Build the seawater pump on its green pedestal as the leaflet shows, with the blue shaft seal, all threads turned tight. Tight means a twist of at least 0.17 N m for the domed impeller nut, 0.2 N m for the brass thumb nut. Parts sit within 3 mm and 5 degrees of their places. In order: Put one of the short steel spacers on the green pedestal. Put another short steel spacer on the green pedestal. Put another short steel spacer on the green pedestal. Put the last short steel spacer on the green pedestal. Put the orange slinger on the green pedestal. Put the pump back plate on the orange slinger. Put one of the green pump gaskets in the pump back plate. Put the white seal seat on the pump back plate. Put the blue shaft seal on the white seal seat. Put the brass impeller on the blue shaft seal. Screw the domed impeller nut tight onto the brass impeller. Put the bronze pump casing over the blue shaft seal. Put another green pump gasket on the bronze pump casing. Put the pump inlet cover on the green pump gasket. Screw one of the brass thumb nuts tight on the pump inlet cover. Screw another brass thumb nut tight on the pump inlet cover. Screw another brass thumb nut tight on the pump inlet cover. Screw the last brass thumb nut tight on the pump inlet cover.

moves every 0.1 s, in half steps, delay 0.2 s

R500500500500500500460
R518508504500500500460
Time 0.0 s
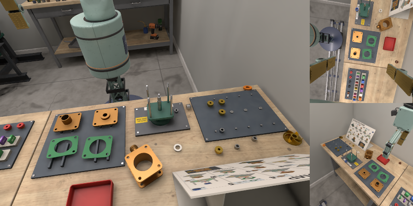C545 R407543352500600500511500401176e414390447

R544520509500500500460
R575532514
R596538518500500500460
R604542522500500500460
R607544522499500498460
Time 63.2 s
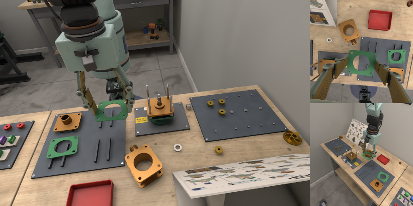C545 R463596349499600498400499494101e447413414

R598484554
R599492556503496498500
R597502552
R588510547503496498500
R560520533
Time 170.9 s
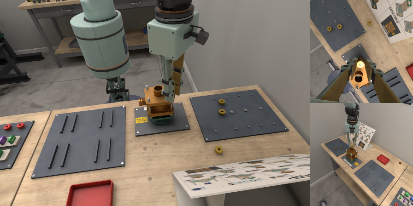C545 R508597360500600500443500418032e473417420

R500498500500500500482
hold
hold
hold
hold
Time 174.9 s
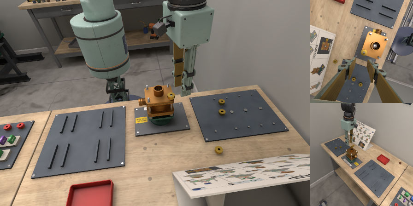C545 R524596362499600500461499592044e481418423

R595556514499468498500
R594558512500468497500
R590562513499468496500
R587564512499466496500
R580562513499464496500
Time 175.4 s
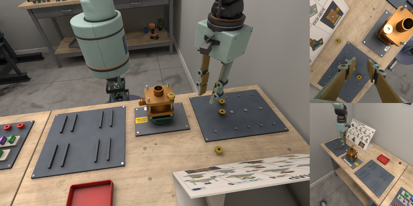C545 R548611366498600500436499577044e500433421

R566558508499464496500
R542550506499468496500
R521540502499476496500
R507526500499486496500
R500510500
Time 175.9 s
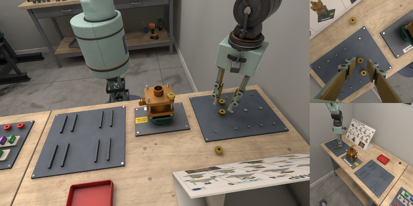C545 R561624367499600501418498558044e512445419

hold
hold
R500502500499498498500
R500504500500486500500
R500508500500474500500
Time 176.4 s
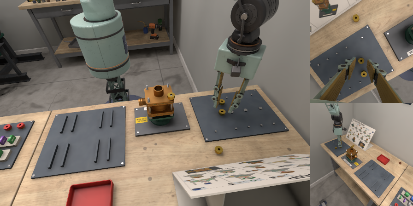C545 R561625367500600500417500555044e512446418

R500510500500466500500
R501510502500464500500
R501508502500464500500
R500508500500466500500
R500508500500466500500
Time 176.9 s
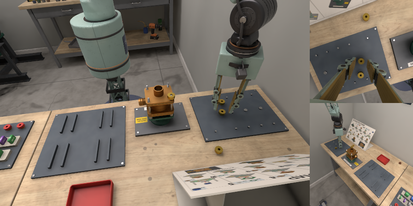C545 R561627368500600500404500529044e513447417

R500510500500468500500
R500516500500478500500
R500520500
R500518500
R500514500
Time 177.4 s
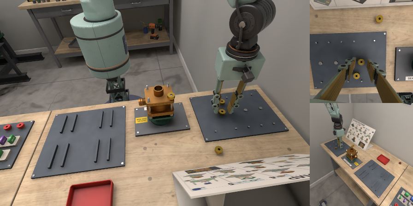C545 R561631368500600500400500507044e514450416

R500508500
hold
hold
R500498500500498500472
hold
hold
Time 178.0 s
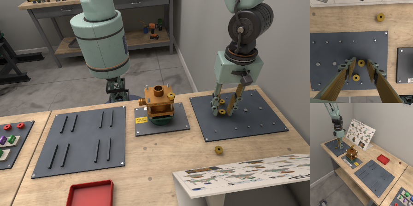C545 R561633368500600500400500507044e514451416

hold
hold
hold
hold
hold
